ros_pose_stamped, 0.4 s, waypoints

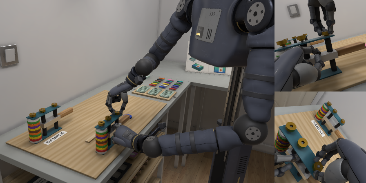R 420 -126 992, 1 0 -100, 95 -31 1, 15, tips 12 32 124, 26 62 125, 5 63 125, -10 40 60, -21 39 54. L 415 -60 893, 3 -69 -73, -64 54 -54, 0, tips 33 -78 94, 29 -110 121, 6 -40 64, -10 -37 59, -22 -38 54. Camera 623 767 1423, -29 -89 -35, -96 29 4
right_pose: {position: {x: 0.4201, y: -0.1260, z: 0.9916}, orientation: {x: 0.808, y: 0.589, z: 0.004, w: 0.001}}
right_gripper: {position: 0.0152}
right_thumb: {thumb_x: 0.0121, thumb_y: 0.0319, thumb_z: 0.1239}
right_index: {index_x: 0.0258, index_y: 0.0615, index_z: 0.1252}
right_middle: {middle_x: 0.0048, middle_y: 0.0626, middle_z: 0.1245}
right_ring: {ring_x: -0.0096, ring_y: 0.0402, ring_z: 0.0600}
right_little: {little_x: -0.0209, little_y: 0.0395, little_z: 0.0542}
left_pose: {position: {x: 0.4152, y: -0.0597, z: 0.8928}, orientation: {x: 0.323, y: -0.871, z: 0.352, w: 0.112}}
left_gripper: {position: 0.0000}
left_thumb: {thumb_x: 0.0325, thumb_y: -0.0783, thumb_z: 0.0943}
left_index: {index_x: 0.0286, index_y: -0.1097, index_z: 0.1211}
left_middle: {middle_x: 0.0055, middle_y: -0.0401, middle_z: 0.0639}
left_ring: {ring_x: -0.0097, ring_y: -0.0373, ring_z: 0.0588}
left_little: {little_x: -0.0222, little_y: -0.0376, little_z: 0.0545}

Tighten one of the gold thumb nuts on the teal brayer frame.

right_pose: {position: {x: 0.4215, y: -0.1263, z: 0.9916}, orientation: {x: 0.867, y: 0.498, z: 0.001, w: 0.001}}
right_gripper: {position: 0.0005}
right_thumb: {thumb_x: 0.0209, thumb_y: 0.0676, thumb_z: 0.1069}
right_index: {index_x: 0.0211, index_y: 0.0428, index_z: 0.1175}
right_middle: {middle_x: 0.0050, middle_y: 0.0458, middle_z: 0.1167}
right_ring: {ring_x: -0.0096, ring_y: 0.0407, ring_z: 0.0574}
right_little: {little_x: -0.0211, little_y: 0.0406, little_z: 0.0511}
left_pose: {position: {x: 0.4139, y: -0.0565, z: 0.8799}, orientation: {x: 0.330, y: -0.876, z: 0.333, w: 0.116}}
left_thumb: {thumb_x: 0.0329, thumb_y: -0.0781, thumb_z: 0.0943}
left_index: {index_x: 0.0216, index_y: -0.0850, index_z: 0.1256}
left_middle: {middle_x: 0.0056, middle_y: -0.0401, middle_z: 0.0638}
left_ring: {ring_x: -0.0097, ring_y: -0.0374, ring_z: 0.0586}
left_little: {little_x: -0.0216, little_y: -0.0368, little_z: 0.0548}
